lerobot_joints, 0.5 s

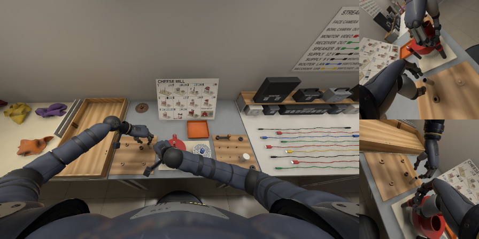R joints 22 12 -73 110 1 -76 43, 347 95 989, 0 1 -100, 82 58 0, 22, tips 15 29 124, 24 66 125, 6 65 125, -10 42 57, -22 41 52. L joints 24 49 -48 95 82 -56 -57, 441 201 963, 0 0 -100, -18 98 0, 29, tips 15 -24 124, 24 -69 125, 7 -69 125, -10 -40 66, -21 -39 60. Torso joints 924. Base. Head 0 54. Camera 122 -1 1625, 58 0 -81, 0 -100 0
{"right_j1.pos": 22.3, "right_j2.pos": 12.0, "right_j3.pos": -72.6, "right_j4.pos": 110.2, "right_j5.pos": 1.0, "right_j6.pos": -76.4, "right_j7.pos": 42.9, "right_grip.pos": 23, "right_thumb_x.pos": 15.1, "right_thumb_y.pos": 28.5, "right_thumb_z.pos": 123.9, "right_index_x.pos": 23.8, "right_index_y.pos": 65.9, "right_index_z.pos": 124.8, "right_middle_x.pos": 6.2, "right_middle_y.pos": 65.0, "right_middle_z.pos": 124.7, "right_ring_x.pos": -9.7, "right_ring_y.pos": 41.9, "right_ring_z.pos": 56.9, "right_little_x.pos": -21.5, "right_little_y.pos": 40.5, "right_little_z.pos": 51.8, "left_j1.pos": 24.5, "left_j2.pos": 48.9, "left_j3.pos": -47.5, "left_j4.pos": 95.4, "left_j5.pos": 82.1, "left_j6.pos": -56.3, "left_j7.pos": -57.3, "left_grip.pos": 31, "left_thumb_x.pos": 14.9, "left_thumb_y.pos": -24.4, "left_thumb_z.pos": 124.2, "left_index_x.pos": 23.8, "left_index_y.pos": -68.7, "left_index_z.pos": 125.2, "left_middle_x.pos": 6.6, "left_middle_y.pos": -68.8, "left_middle_z.pos": 124.9, "left_ring_x.pos": -9.8, "left_ring_y.pos": -40.2, "left_ring_z.pos": 66.1, "left_little_x.pos": -21.1, "left_little_y.pos": -39.4, "left_little_z.pos": 59.8, "t1.pos": 923.8, "forward.pos": 0.0, "left.pos": 0.0, "turn_left.pos": 0.0, "pan.pos": 0.0, "tilt.pos": 54.3}

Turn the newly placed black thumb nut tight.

{"right_j1.pos": 16.2, "right_j2.pos": -2.1, "right_j3.pos": -72.6, "right_j4.pos": 100.8, "right_j5.pos": -22.4, "right_j6.pos": -101.5, "right_j7.pos": 77.6, "right_grip.pos": 24, "right_thumb_x.pos": 14.9, "right_thumb_y.pos": 26.5, "right_thumb_z.pos": 124.0, "right_index_x.pos": 23.7, "right_index_y.pos": 67.1, "right_index_z.pos": 124.9, "right_middle_x.pos": 6.2, "right_middle_y.pos": 66.3, "right_middle_z.pos": 124.6, "right_ring_x.pos": -9.6, "right_ring_y.pos": 41.6, "right_ring_z.pos": 56.8, "right_little_x.pos": -21.3, "right_little_y.pos": 40.9, "right_little_z.pos": 51.4, "left_j1.pos": 24.6, "left_j2.pos": 48.8, "left_j3.pos": -47.6, "left_j4.pos": 95.2, "left_j5.pos": 82.0, "left_j6.pos": -56.4, "left_j7.pos": -57.2, "left_grip.pos": 31, "left_thumb_x.pos": 15.0, "left_thumb_y.pos": -24.2, "left_thumb_z.pos": 124.2, "left_index_x.pos": 23.8, "left_index_y.pos": -68.9, "left_index_z.pos": 125.2, "left_middle_x.pos": 6.6, "left_middle_y.pos": -69.0, "left_middle_z.pos": 124.9, "left_ring_x.pos": -9.9, "left_ring_y.pos": -40.3, "left_ring_z.pos": 66.8, "left_little_x.pos": -20.6, "left_little_y.pos": -39.4, "left_little_z.pos": 59.3, "t1.pos": 924.2, "forward.pos": 0.0, "left.pos": 0.0, "turn_left.pos": 0.0, "pan.pos": 0.0, "tilt.pos": 54.3}
